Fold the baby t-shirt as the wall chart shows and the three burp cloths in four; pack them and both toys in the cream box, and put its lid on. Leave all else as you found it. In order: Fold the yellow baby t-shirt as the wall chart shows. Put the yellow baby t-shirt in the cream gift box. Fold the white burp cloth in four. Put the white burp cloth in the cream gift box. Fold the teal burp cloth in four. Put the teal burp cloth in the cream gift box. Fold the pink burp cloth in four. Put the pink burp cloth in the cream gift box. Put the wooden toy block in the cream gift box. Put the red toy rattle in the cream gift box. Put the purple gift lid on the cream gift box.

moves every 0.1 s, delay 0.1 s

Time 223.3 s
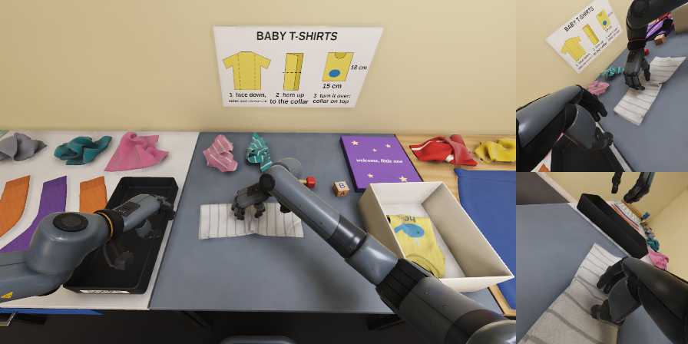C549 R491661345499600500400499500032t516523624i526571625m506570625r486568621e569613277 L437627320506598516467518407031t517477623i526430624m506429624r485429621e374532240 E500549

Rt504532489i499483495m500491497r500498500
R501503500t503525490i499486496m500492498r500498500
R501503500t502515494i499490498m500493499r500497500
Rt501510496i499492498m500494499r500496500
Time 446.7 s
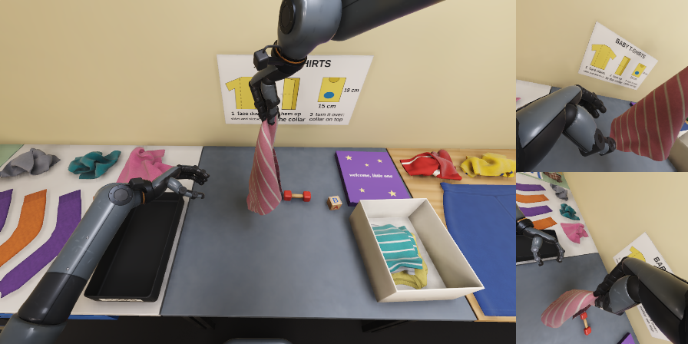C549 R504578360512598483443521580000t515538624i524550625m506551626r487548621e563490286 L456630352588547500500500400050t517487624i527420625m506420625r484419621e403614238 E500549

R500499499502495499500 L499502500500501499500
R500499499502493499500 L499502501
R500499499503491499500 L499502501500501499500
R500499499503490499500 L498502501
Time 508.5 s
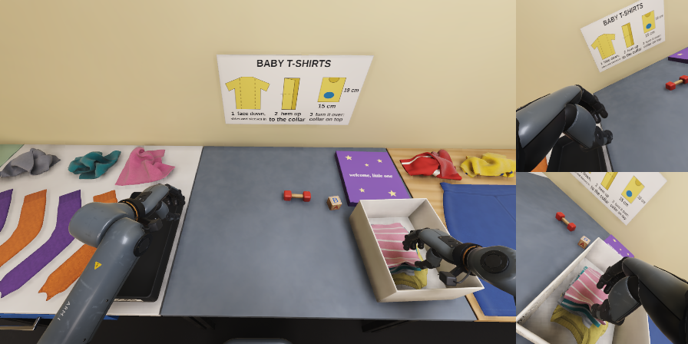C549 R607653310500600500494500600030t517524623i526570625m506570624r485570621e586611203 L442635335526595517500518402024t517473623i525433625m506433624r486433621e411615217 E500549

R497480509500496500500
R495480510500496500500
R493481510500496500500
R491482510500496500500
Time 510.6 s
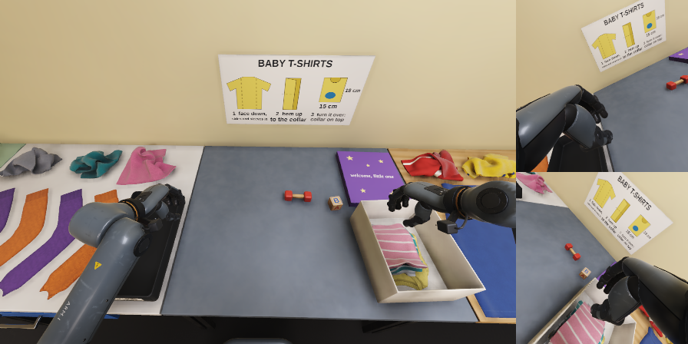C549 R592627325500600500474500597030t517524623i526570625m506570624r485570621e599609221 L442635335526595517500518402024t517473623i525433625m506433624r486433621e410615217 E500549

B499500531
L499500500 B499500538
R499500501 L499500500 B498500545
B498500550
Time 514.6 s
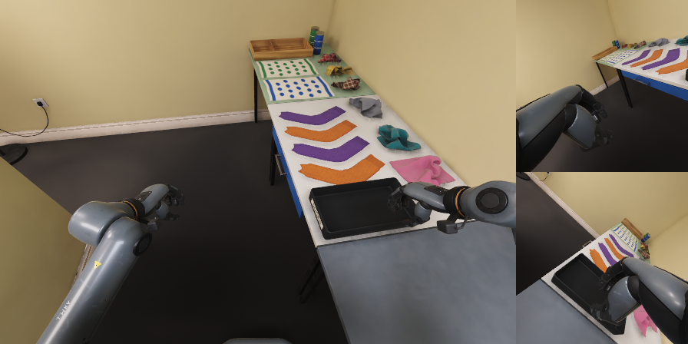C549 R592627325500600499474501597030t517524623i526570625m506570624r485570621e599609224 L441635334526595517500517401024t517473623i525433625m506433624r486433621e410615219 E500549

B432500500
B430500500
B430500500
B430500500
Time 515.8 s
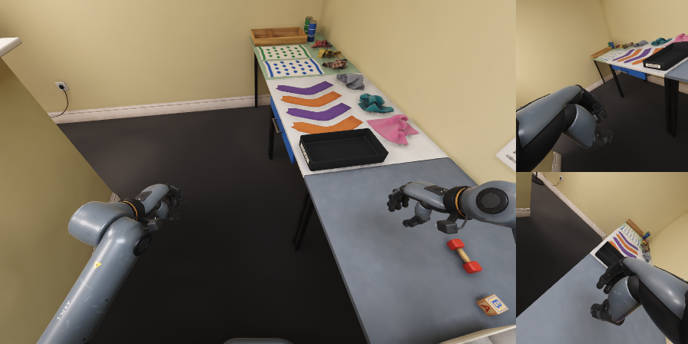C549 R592627326500600500474500597030t517524623i526570625m506570624r485570621e599609224 L441634335526595517500518402024t517473623i525433625m506433624r486433621e411616219 E500549

B483500501
B492500500
B498500498
B500500492
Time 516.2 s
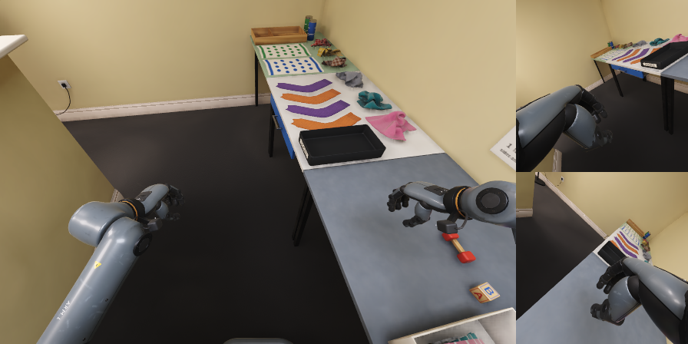C549 R592627325500600500474500597030t517524623i526570625m506570624r485570621e599609222 L441634335526595517500518402024t517473623i525433625m506433624r486433621e411615218 E500549

B500500483
B500500474
R501499498 L501499499 B500500467
L502500500 B500500461
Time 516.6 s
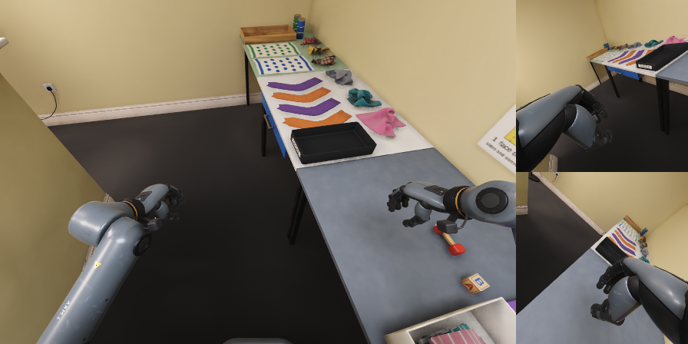C549 R592627325500600500474501597030t517524623i526570625m506570624r485570621e599609223 L442635335526595517500518402024t517473623i525433625m506433624r486433621e411615216 E500549

R501500500 B500500455
B500500449
R501500499 B500500443
B500500438
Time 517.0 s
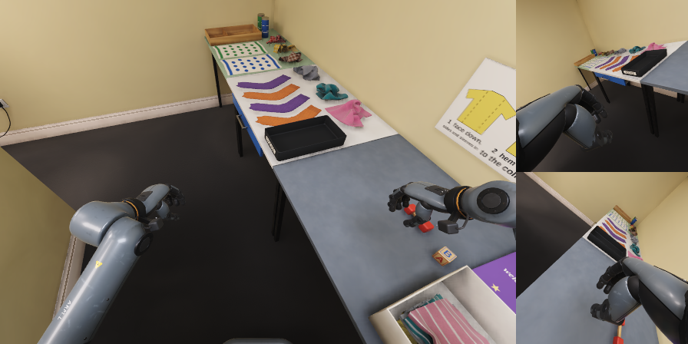C549 R592627325500600500474501597030t517524623i526570625m506570624r485570621e599609223 L442635335526595517500517402024t517473623i525433625m506433624r486433621e411616215 E500549

B500500433
B500500428
B500500424
L501500500 B500500421
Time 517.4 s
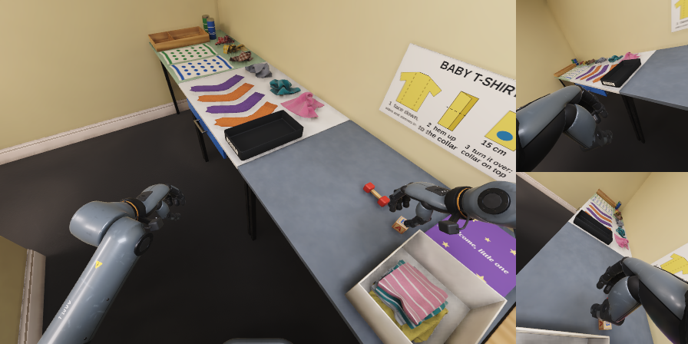C549 R592627325500600500474501597030t517524623i526570625m506570624r485570621e599609224 L442635335526595517500517402024t517473623i525433625m506433624r486433621e411616214 E500549

R500500499 B500500418
B500500416
L500499500500501500500 B500500415
B500500415
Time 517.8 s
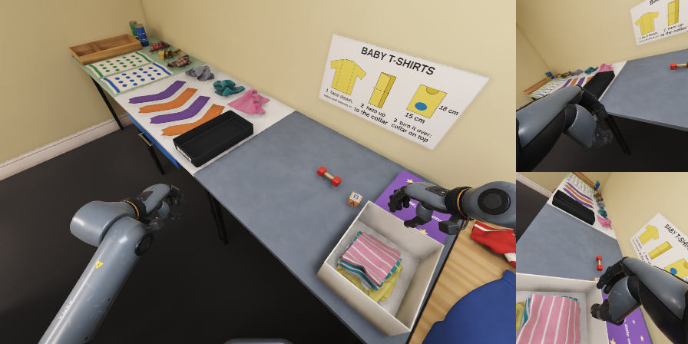C549 R592627325500600500474500597030t517524623i526570625m506570624r485570621e599609224 L442635335526595517500517402024t517473623i525433625m506433624r486433621e411616214 E500549

B500500415
B500500415
B500500417
B500500419
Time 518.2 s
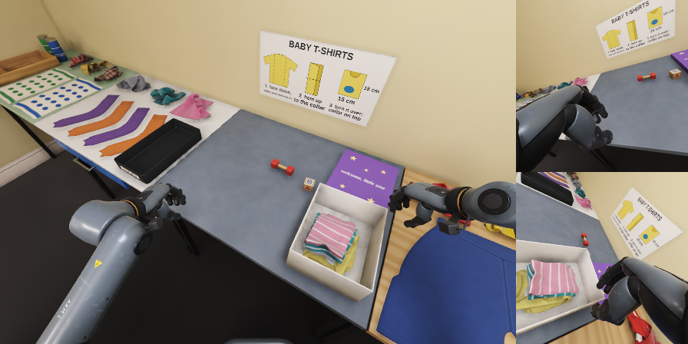C549 R592627325500600500474500597030t517524623i526570625m506570624r485570621e599609224 L442635335526595517499517402024t517473623i525433625m506433624r486433621e410615215 E500549

B500500422
B500500426
B501500431
B501500435
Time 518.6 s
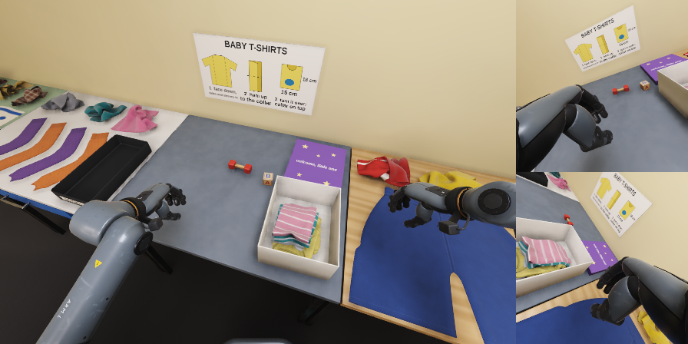C549 R592627325500600500474500597030t517524623i526570625m506570624r485570621e599609221 L442635335526595517499517402024t517473623i525433625m506433624r486433621e410615218 E500549

B500500440
B499500446
L499500499 B500500453
R499500500 B500500459
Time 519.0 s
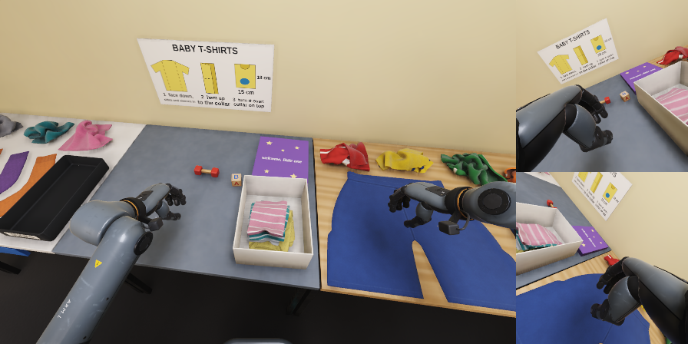C549 R592627325500600500474500597030t517524623i526570625m506570624r485570621e599609223 L442635335526595517499517402024t517473623i525433625m506433624r486433621e410615216 E500549

R499500501 B500500466
B500500473
L499500499500499500500 B500500481
B500500488
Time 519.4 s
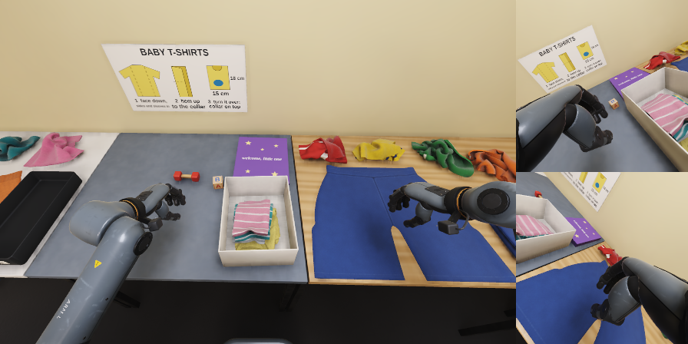C549 R592627325500600500474500597030t517524623i526570625m506570624r485570621e599609222 L442635335526595517500517402024t517473623i525433625m506433624r486433621e410615217 E500549

R499500501 B501500495
B510500499
R499500501 B525500501
B539500501
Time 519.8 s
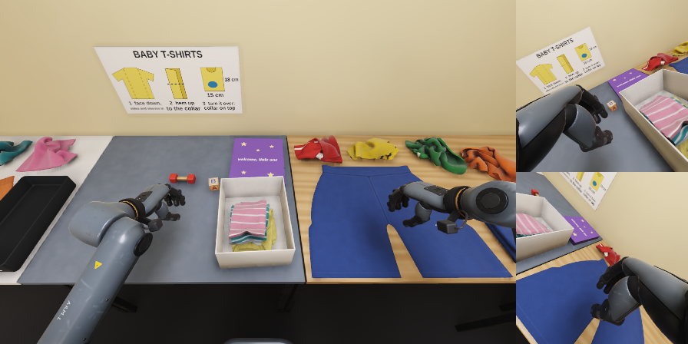C548 R592627326500600500474500597030t517524623i526570625m506570624r485570621e599609222 L442634335526595517500518402024t517473623i525433625m506433624r486433621e411616218 E500549

B546500500
B544500500
B535500500
B518500500
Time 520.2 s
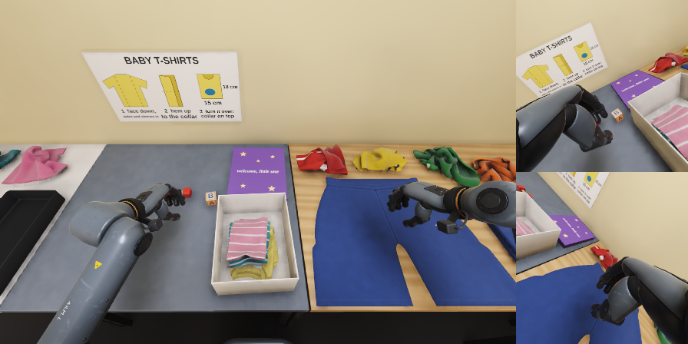C549 R592628324500600499474501597030t517524623i526570625m506570624r485570621e599609217 L442635334526595516500517401024t517473623i525433625m506433624r486433621e411615213 E500549

hold
hold
hold
hold
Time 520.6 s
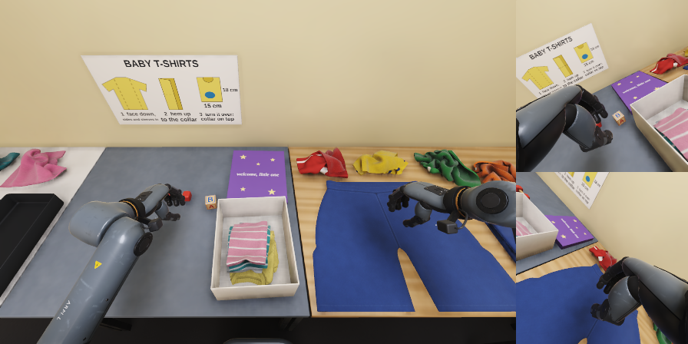C548 R592627326500600500474500597030t517524623i526570625m506570624r485570621e599609223 L442634335526595517500518402024t517473623i525433625m506433624r486433621e411616218 E500549

hold
hold
hold
hold
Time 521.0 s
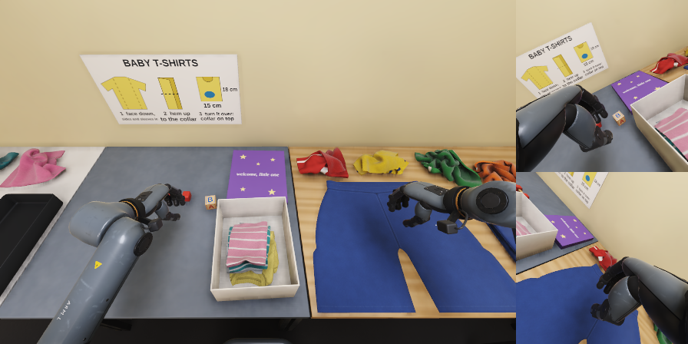C549 R592627325500600499474501597030t517524623i526570625m506570624r485570621e599609221 L442635334526595517500517401024t517473623i525433625m506433624r486433621e411615216 E500549

hold
hold
Lt500502501i500497501m500499501
Lt499512502i501486502m500491502r501507496
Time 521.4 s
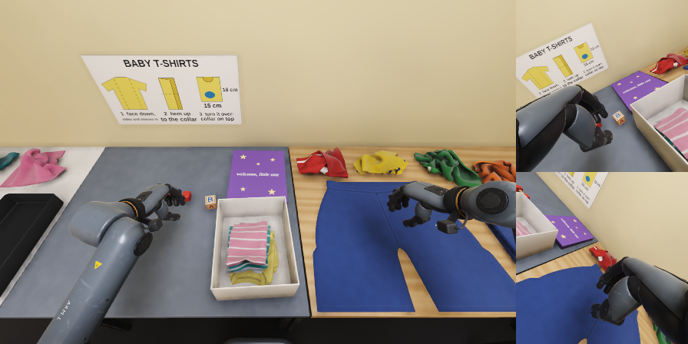C549 R592627325500600500474500597030t517524623i526570625m506570624r485570621e599609221 L442635335526595517500517402024t517473623i525433625m506433624r486433621e411615217 E500549

Lt499526502i502476502m500478503r501520482
Lt500532499i503469498m500469501r502526463
Lt501527496m500470498r501518457
Li501486496r500505471
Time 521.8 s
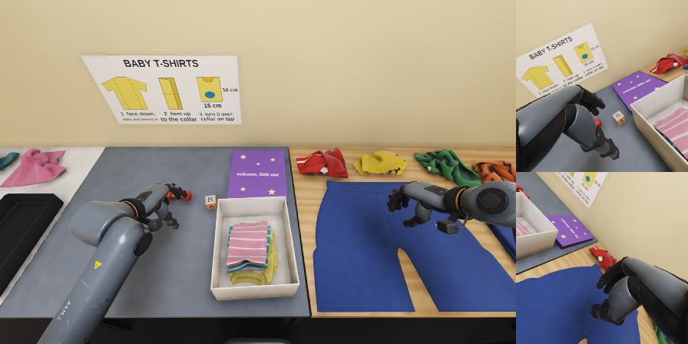C549 R592627325500600500474500597030t517524623i526570625m506570624r485570621e599609221 L442635335526595517500517402089t517506624i528400625m506401627r487460583e411615217 E500549

Li501494498r500499485
Lr500499493
Lt500499500i500500501m500501499
L501501502m500501500
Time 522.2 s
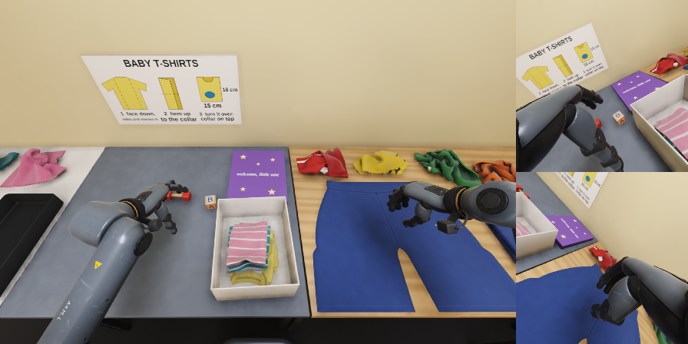C549 R592627325500600500474500597030t517524623i526570625m506570624r485570621e599609221 L442635335526595517500517402096t517513622i529394623m506393625r487459568e411615217 E500549

L502502506500499501500t500498501i500503501
L503503512499498503500t500498501m500502500
L505505516499497504500t500497501m500501500
L506507519499497504500t500496501i500501500m500505500
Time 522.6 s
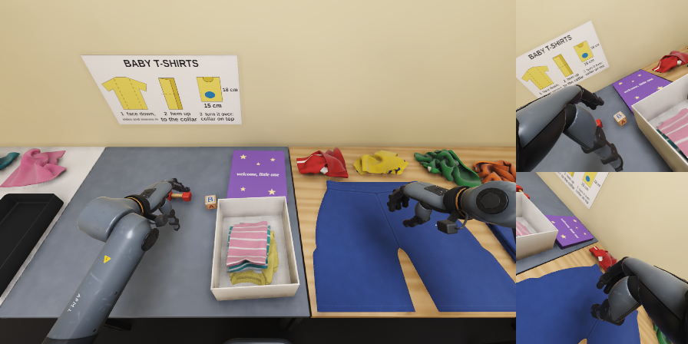C549 R592627325500600500474500597030t517524623i526570625m506570624r485570621e599609221 L443636338523596517502517401096t517510623i529399625m506395625r487459567e411617220 E500549

L507509521499497504500t500495501m500502500
L507510522499496505500t499499500i500497499
L507511521499496506500t499496500i500499499m500504500
L507511520499496506500t500495500i500499499m500505500
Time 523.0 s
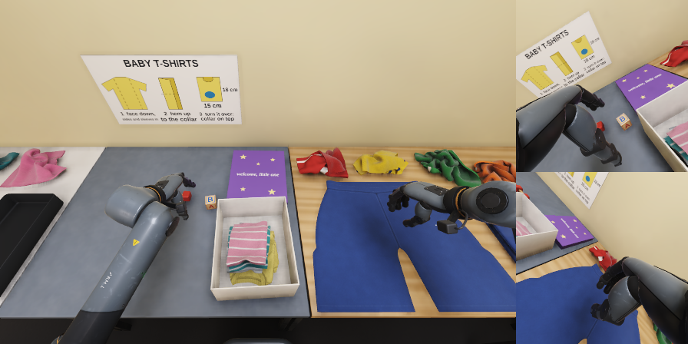C549 R592627325500600500474500597030t517524623i526570625m506570624r485570621e599609221 L445640348514598516507515401088t517505624i528403626m506399625r487459567e416621233 E500549

L506512520499496505500i500501499m500506500
L506513519499497504500t500496500i500504498m500505500
L506514518499497504500t500496500m500505500
L506515517499498503500t500496500i500499498m500505500
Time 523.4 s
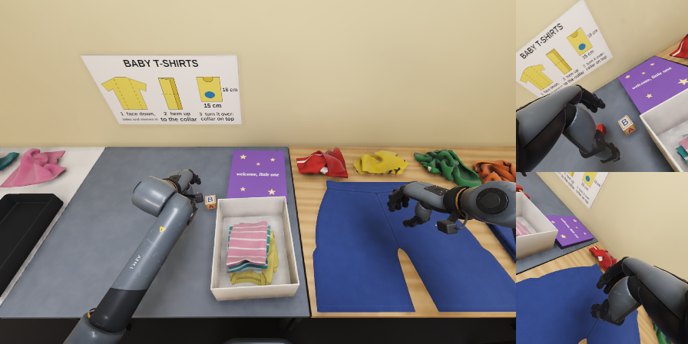C549 R592627325500600500474500597030t517524623i526570625m506570624r485570621e599609221 L447645356507599515510514401076t517500624i528409627m506405625r487459567e420622239 E500549

L505516516499498502500t500496500i501494499m500503500
L505517516499498502500t500486500i500502501m500507500r500500498
L505518515499498503500t500498500i500503500m500503500r500501500
L505519515499498502500t500500499m500503500
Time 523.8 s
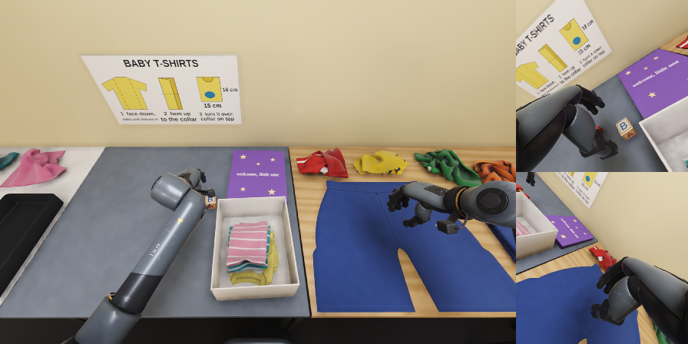C549 R592627325500600500474500597030t517524623i526570625m506570624r485570621e599609221 L449652363503599513513512402064t517490624i528408626m506412625r487459566e424622247 E500549

L505520514499498502500t500502500i500502499m500502500r500500501
L505519512499499502500i500502500
L505518510499499502500t500499500i500504500m500502500
L503514508i500504500
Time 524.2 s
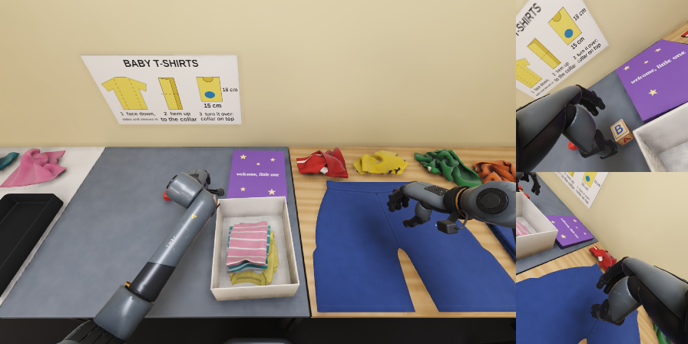C549 R592627325500600500474500597030t517524623i526570625m506570624r485570621e599609221 L451661369500599511515511402063t517492624i527411625m506414625r487460567e428622253 E500549

L502510506500499501500
L501506503t500494500m500503500r500500499
Lt499500500i500501500m500501500r500500499
Lt500501500r500501500
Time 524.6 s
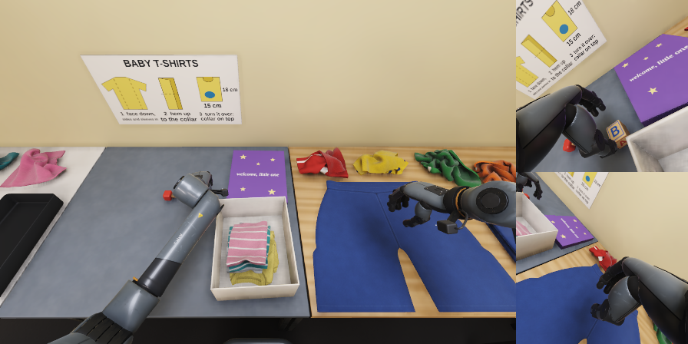C549 R592627325500600500474500597030t517524623i526570625m506570624r485570621e599609221 L452665371498599510516510402057t517489624i527414625m506416625r487460566e430622255 E500549

Lm500499500r500500501
Lm500499500
L499501500
L500503500
L500505500
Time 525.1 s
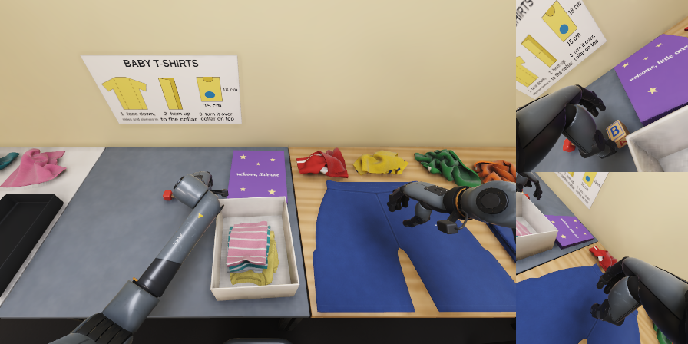C549 R592627325500600500474500597030t517524623i526570625m506570624r485570621e599609221 L452665371498599510516511402059t517491624i527415625m506415625r487460567e430622255 E500549

L500505500
L500506500
L500506500i500501500
L500506500m500501500
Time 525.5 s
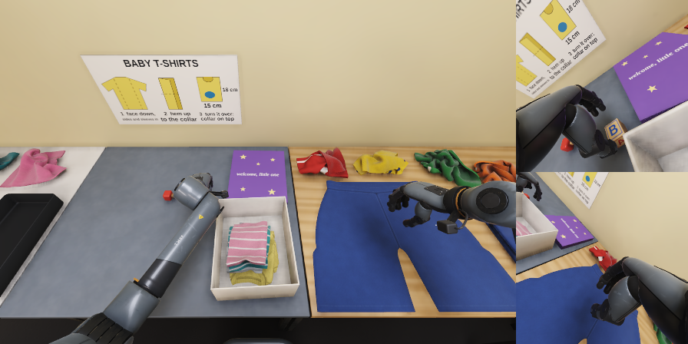C549 R592627325500600500474500597030t517524623i526570625m506570624r485570621e599609221 L452667371498599510516511402059t517491624i527415625m506415625r487460567e430622255 E500549

L500505500
L500506500
L500506500
L500506501t500499500i500501500
